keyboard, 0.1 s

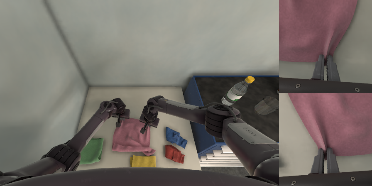R 63 826 328, 3 100 8, -92 0 38, 6. L -115 825 374, 1 100 9, -99 0 11, 5. Base. Head 0 54. Camera 1641, 0 81 58, 100 0 0

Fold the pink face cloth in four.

-
